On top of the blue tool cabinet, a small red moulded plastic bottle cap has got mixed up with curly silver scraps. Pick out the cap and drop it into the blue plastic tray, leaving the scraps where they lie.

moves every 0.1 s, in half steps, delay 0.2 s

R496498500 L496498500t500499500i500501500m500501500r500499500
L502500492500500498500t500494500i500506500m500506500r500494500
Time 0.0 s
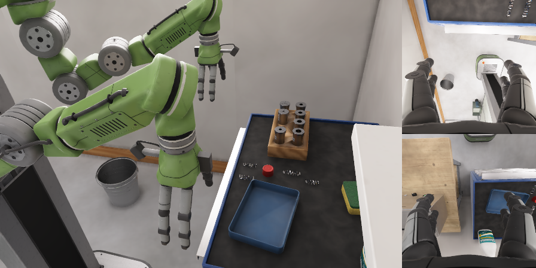C535 R484618348500600500529500596126t518426647i518574647m482574647r482426647e412579364 L499626484500600500471500404126t518574647i518426647m482426647r482574647e426590477

L509504480498500496500t500488500i500512500m500512500r500488500
L519512461498500492500t500489500i500511500m500511500r500489500
L530518445498500488500t500491500i500511500m500511500r500489500
L540524431498500488500t500494500i500511500m500511500r500489500
L545526420496500486500t500495500i500511500m500511500r500489500
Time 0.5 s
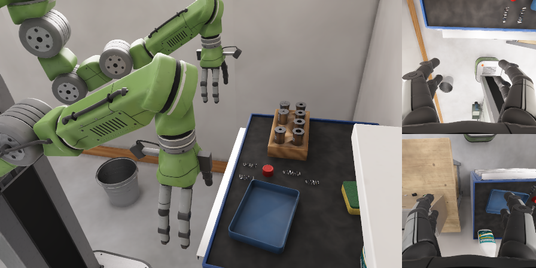C535 R484617348500600500529500596126t518426647i518574647m482574647r482426647e412579364 L502628479504600499471500404107t518562647i518438647m482438647r482562647e427592476

L549528416496500486500t500495500i500511500m500511500r500489500
L549528416495498486500t500493500i500511500m500511500r500489500
L549530416496498486500t500492500i500511500m500511500r500489500
L549534416495500484500t500492500i500512500m500512500r500489500
L549536418495500484500t500492500i500505500m500505500r500495500
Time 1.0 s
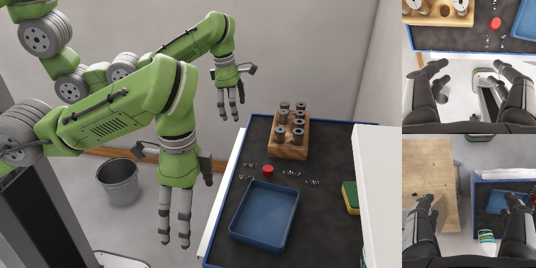C535 R484618348500600500529500596126t518426647i518574647m482574647r482426647e412579364 L517636456515599496472500404078t518550647i518457647m482457647r482543647e435601467

L549538418495500484500t500491500i500505500m500505500r500495500
L549540422496500486500t500491500
L547544428496500486500t500497499i500507499m500507499r500493499
L540546439495500484500t500486497i500523494m500523494r500477494
L530546451495500484500t500497500i500503500m500503500r500497500
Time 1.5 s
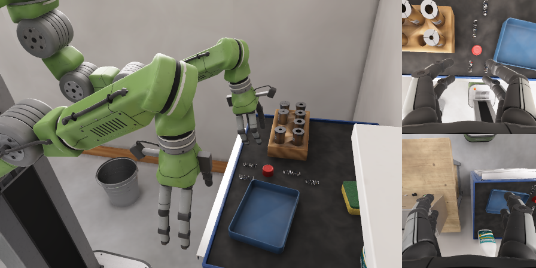C535 R484618348500600500529500596126t518426647i518574647m482574647r482426647e412579364 L530647436526596493472500404056t518538647i518466647m482466647r482535647e441605458

L521540469496498486500i500493501m500493501r500507501
L511534486496498488500
L504522496
hold
hold
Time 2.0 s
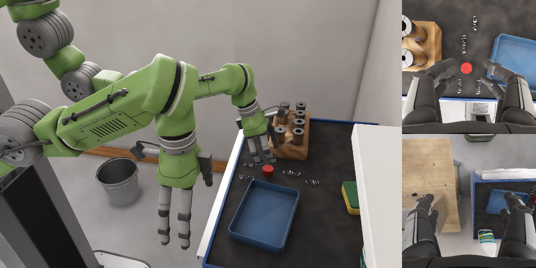C535 R484618348500600500529500596126t518426647i518574647m482574647r482426647e412579364 L536657428535593490473500404053t518535647i518466646m482466646r482534646e440611456

L498498500
hold
hold
L496496500
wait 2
L498500502
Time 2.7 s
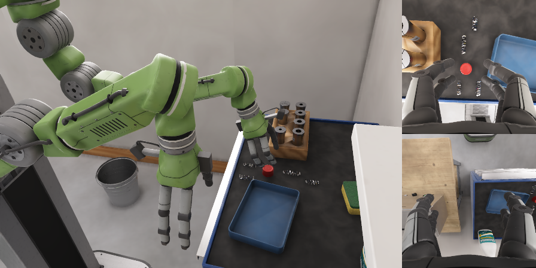C535 R484618348500600500529500596126t518426647i518574647m482574647r482426647e412579364 L536657428535593490473500404053t518535647i518465646m482465646r482535646e440611456

L502514504
L508530506
L512550506
L514558505t500497500i500503500m500503500r500497500
L510552504t500491500i500508500m500508500r500492500
L504538500t500488500i500512500m500512500r500488500
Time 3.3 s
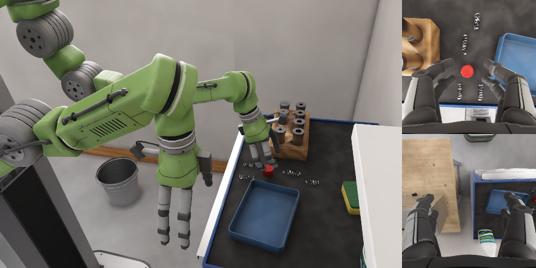C535 R484618348500600500529500596126t518426647i518574647m482574647r482426647e412579364 L539665429535593490473500404053t518535647i518465646m482465646r482535646e442612456

L500520498t500488500i500512500m500512500r500488500
Lt500489500i500512500m500512500r500488500
Lt500495500i500505500m500505500r500495500
Lt500497500i500505500m500499500r500501500
Lt500498499i500503499m500506498r500494498
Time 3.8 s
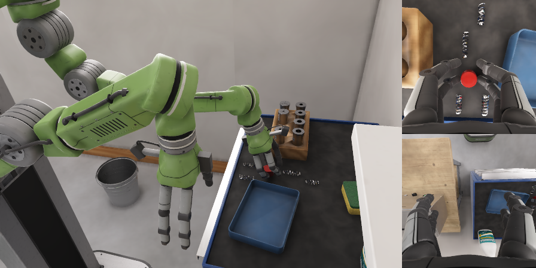C535 R484618348500600500529500596126t518426647i518574647m482574647r482426647e412579364 L540672429535593490473500404025t518519647i518479647m482477647r482523647e443613456

Lt500494497i500508497m500513496r500487496
L498490502t500490496i500513495m500519494r500481494
L496474500i500512495m500519493r500481493
L496454492t500495498
L491434480i500503498
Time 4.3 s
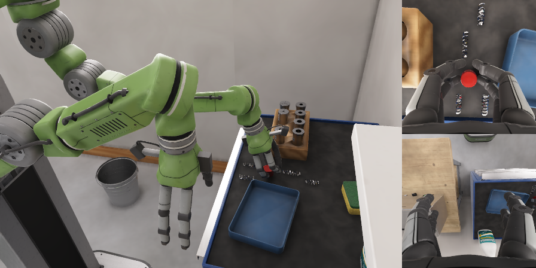C535 R484618348500600500529500596126t518426647i518574647m482574647r482426647e412579364 L540671429535593490473500404002t518509644i518492643m482478647r482522647e443613456

L489430458t500501501i500498501m500514496r500486496
L482440431t500507503i500490504m500506499r500494499
L479462409
R498500498 L476480399t500501500i500499500m500512496r500488496
L476496397t500493497i500509496m500519493r500481493
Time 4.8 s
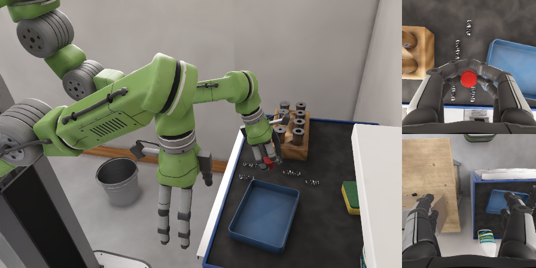C535 R484617348500600500529500596126t518426647i518574647m482574647r482426647e412579364 L538657421536593490473500404003t518510644i518491643m482478647r482523647e443608452

L476502399i500510496
L477508409t500496498
L479512423
L484516445t500502501i500498501m500514496r500486496
L491518466500500498500t500507502i500490503m500506498r500494498
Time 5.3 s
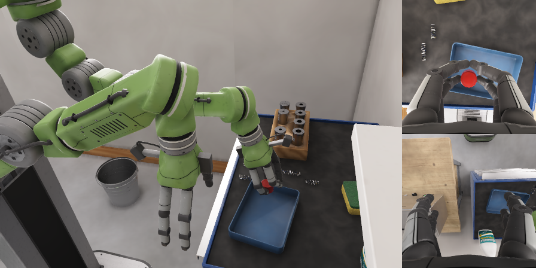C535 R484618347500600500529500596126t518426647i518574647m482574647r482426647e412579364 L533656393535593490473500404000t518508643i518494642m482478647r482522647e443601437

Re506498498 L493518484t500505502i500493503m500509498r500491498e504506488
Lt500498499i500501499m500515495r500485495
Lt500493497i500509496m500519493r500481493
Lt500494498i500508497
hold
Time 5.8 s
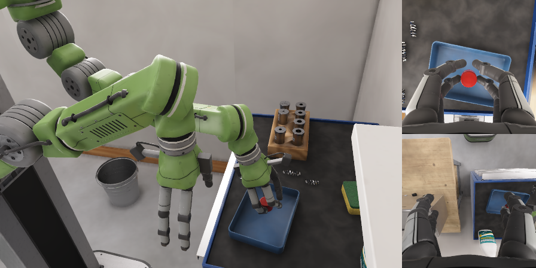C535 R484618347500600500529500596126t518426647i518574647m482574647r482426647e412579364 L531660386536593491473501404005t518511644i518490643m482478647r482522647e443601434

Lt500499500r500482494
Lt500505502i500493503m500509498r500491498
L496498504t500507503i500491504m500506499r500494499
Lt500504501i500494502m500509497r500491497
Lt500497499i500504498m500516495r500484495
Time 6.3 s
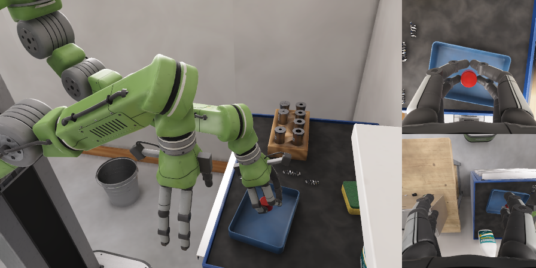C535 R484618347500600500529500596126t518426647i518574647m482574647r482426647e412579364 L531660386536593490473501404003t518510644i518491643m482478647r482523647e443601434

Lt500493497i500510495m500519493r500481493
Li500508496
L496500502
L496510502i500502500
L496522502t500505502i500493503m500509498r500491498
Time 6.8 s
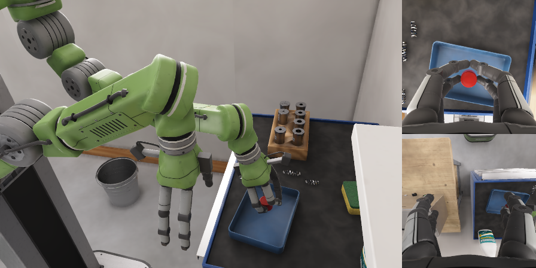C535 R484618347500600500529500596126t518426647i518574647m482574647r482426647e412579364 L531660386536593490473501404000t518508643i518494641m482478647r482522647e443602434

L496534502t500507503i500491504m500506499r500494499
L498540502i500491503
L496536502t500508502i500491503m500502499r500498499
L498524502498500500500t500515501i500485502m500494499r500506499
L498512502t500519500i500481501m500489499r500511499
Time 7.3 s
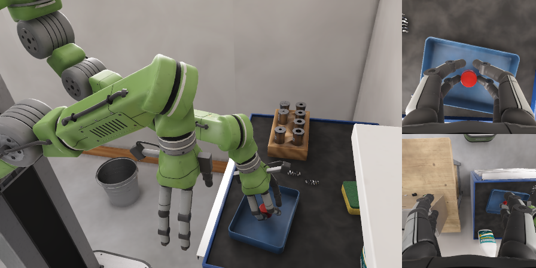C535 R484618347500600500529500596126t518426647i518574647m482574647r482426647e412579364 L531669386536593491473501404015t518515646i518484645m482477647r482523647e443604434

Lt500515500m500488500r500512500
L496496502500500500500m500492500r500507500
L496496502m500497500
hold
L496496502
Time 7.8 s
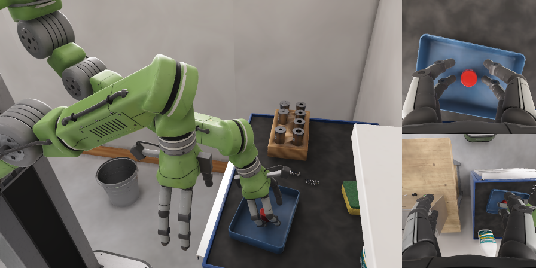C535 R484618347500600500529500596126t518426647i518574647m482574647r482426647e412579364 L531670386535593490473500404053t518535647i518466646m482465647r482535646e443604434

L496482502
L496462502
L490434504
L482414507t500503500i500497500m500497500r500503500
L466404511t500508500i500491500m500491500r500509500
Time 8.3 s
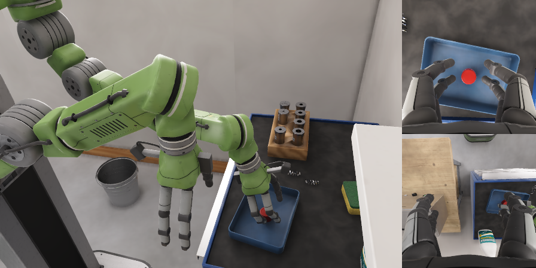C535 R484618347500600500529500596126t518426647i518574647m482574647r482426647e412579364 L531666386536593490473500404054t518535647i518465646m482465647r482535646e443603434

L454404514t500510500i500490500m500490500r500510500
Re506498498 L447418516i500492500e472500509
L449434516r500504500
L458454514
L470470509
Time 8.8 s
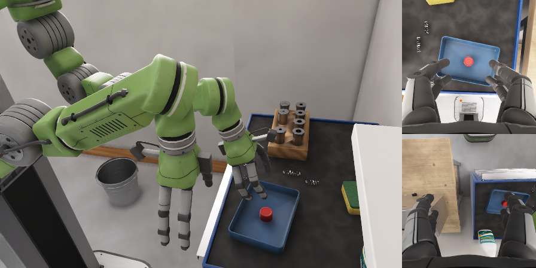C535 R484618347500600500529500596126t518426647i518574647m482574647r482426647e412579364 L522643389536593489473500404074t518545647i518456647m482456647r482544646e437602437

L482486507
hold
hold
hold
hold
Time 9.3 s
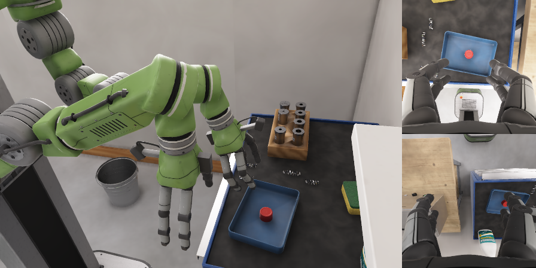C535 R484618347500600500529500596126t518426647i518574647m482574647r482426647e412579364 L517638390536593490473500404075t518546647i518455647m482455647r482545647e433602438

hold
hold
hold
hold
hold
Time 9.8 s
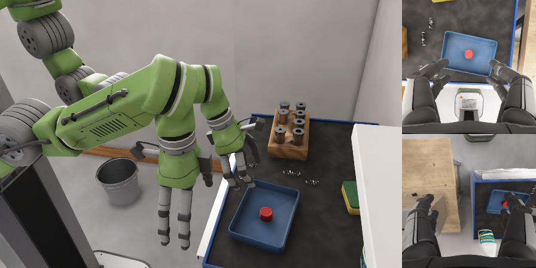C535 R484618347500600500529500596126t518426647i518574647m482574647r482426647e412579364 L517638390535593490473500404075t518546647i518455647m482455647r482545647e433602438

hold
hold
hold
hold
hold
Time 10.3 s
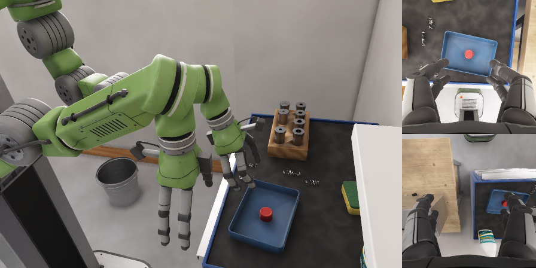C535 R484618347500600500529500596126t518426647i518574647m482574647r482426647e412579364 L517638390535593490473500404075t518546647i518455647m482455647r482545647e433602438

done
